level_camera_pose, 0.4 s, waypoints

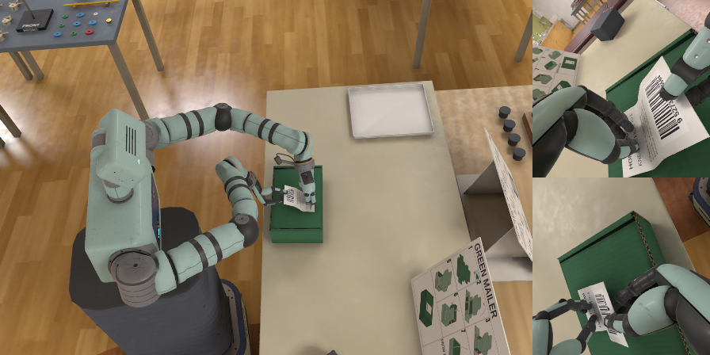R -90 1390 943, 98 16 11, -10 91 -40, 3, tips 13 31 105, 18 48 106, 4 47 105. L -15 1420 940, 0 100 0, -28 0 96, 8, tips 13 -29 104, 18 -49 105, 4 -50 105. Base. Camera 1519, -9 80 59, 99 11 0
R477848486598516511490591460003t500500500i500500500m500500500 L496855485500600500472500596008t500500500i500500500m500500500 B500500500

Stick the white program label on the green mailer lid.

R478848486598516511490591460003i500499499
